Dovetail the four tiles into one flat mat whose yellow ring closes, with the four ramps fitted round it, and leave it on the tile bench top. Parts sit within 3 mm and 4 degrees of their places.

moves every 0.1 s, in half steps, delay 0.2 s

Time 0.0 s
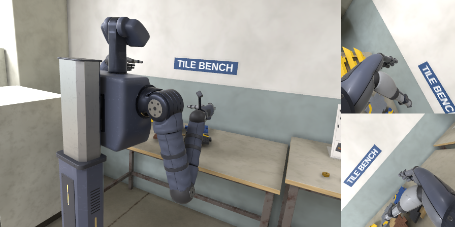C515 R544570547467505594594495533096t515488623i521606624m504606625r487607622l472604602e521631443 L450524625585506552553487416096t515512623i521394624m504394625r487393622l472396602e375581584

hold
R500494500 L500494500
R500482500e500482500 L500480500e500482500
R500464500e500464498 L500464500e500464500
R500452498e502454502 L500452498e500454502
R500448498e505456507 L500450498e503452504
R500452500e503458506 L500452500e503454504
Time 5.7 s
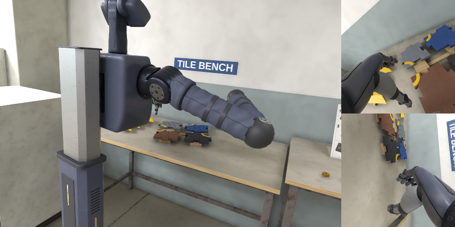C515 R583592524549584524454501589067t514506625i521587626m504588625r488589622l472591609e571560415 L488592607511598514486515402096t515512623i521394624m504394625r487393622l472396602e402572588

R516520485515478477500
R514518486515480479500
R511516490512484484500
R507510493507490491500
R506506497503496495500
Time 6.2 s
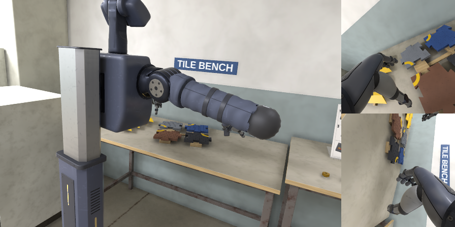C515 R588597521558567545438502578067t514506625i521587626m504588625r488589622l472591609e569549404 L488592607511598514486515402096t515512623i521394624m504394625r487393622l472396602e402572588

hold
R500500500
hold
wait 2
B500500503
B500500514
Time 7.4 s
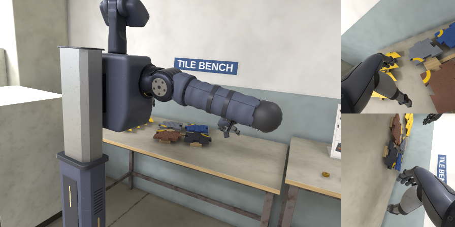C515 R583598534554565554428502570067t514506625i521587626m504588625r488589622l472591609e573547413 L474592611510598515495515401096t515512623i521394624m504394625r487393622l472396602e393572584

R498500500 B500500573
B500500572
B500500568
B500500560
B500500549
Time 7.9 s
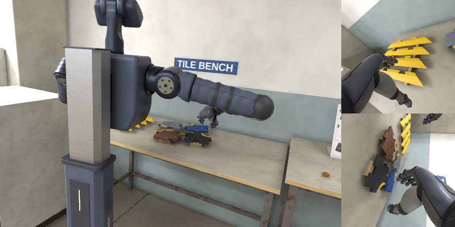C515 R560597568538565566413502549067t514506625i521587626m504588625r488589622l472591609e583548448 L435592614506598517521515403096t515512623i521394624m504394625r487393622l472396602e364572567

R502500498 B500500535
R504500497 B500500521
B502500507
R504500497 L504500499 B510500500
L504500501 B523500499
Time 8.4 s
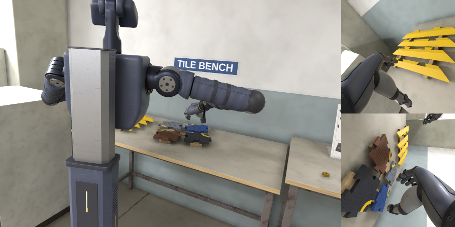C515 R545597583529565571407502536067t514506625i521587626m504588625r488589622l472591609e584547470 L415592611503598518535515407096t515512623i521394624m504394625r487393622l472396602e349572553

B536500500
B547500500
B556500500
B561500500
B562500500
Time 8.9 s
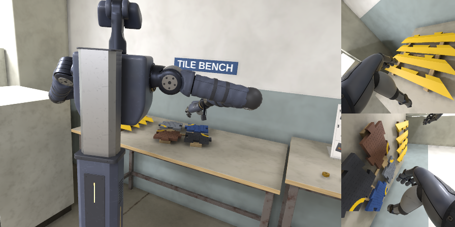C515 R548597600529564571407502536067t514506625i521587626m504588625r488589622l472591609e586546484 L418592628503598518534515407096t515512623i521394624m504394625r487393622l472396602e352572567

B561500500
B557500500
B549500500
B538500501
B526500501
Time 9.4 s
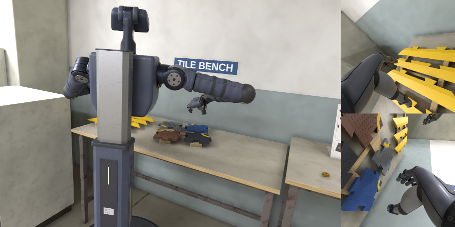C515 R553598632529565571407502536067t514506625i521587626m504588625r488589622l472591609e591546516 L423593660503598517534515407096t515512623i521394624m504394625r487393622l472396602e356572599

B512500500
B503500503
B499500512
B499500523
R497502505 L496502503 B500500533
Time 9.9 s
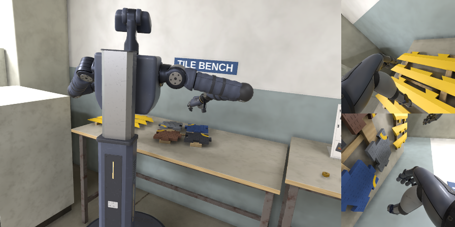C515 R553597641528565571406502535067t514506625i521587626m504588625r488589622l472591609e593546529 L423592669503598517535515408096t515512623i521394624m504394625r487393622l472396602e358572610

B500500542
B500500551
B500500559
R498498498 L497498496 B500500566
B500500571
